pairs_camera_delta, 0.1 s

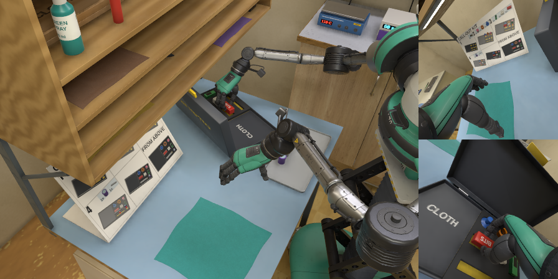R 74 -140 1516, 0 70 71, -80 42 -42, 20, tips 15 29 124, 23 65 125, 6 64 125, -10 43 55, -22 42 50. L 101 103 1058, 0 70 71, 100 5 -6, 96, tips 15 12 123, 21 -106 124, 4 -106 125, -13 -107 122, -28 -104 102. Base. Camera 1846, 0 -70 -71

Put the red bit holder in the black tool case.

R: position x=-1 y=+3 z=+4 rotation rx=+0.1 ry=+0.0 rz=+0.0 grip=-14 thumb thumb_x=+1 thumb_y=+23 thumb_z=-8 index index_x=-1 index_y=-12 index_z=-4 middle middle_x=-1 middle_y=-12 middle_z=-5 ring ring_x=+0 ring_y=+0 ring_z=+0 little little_x=+1 little_y=-1 little_z=+1 | L: position x=+0 y=+0 z=+0 | base forward=+0 left=+0 turn_left=+0.0
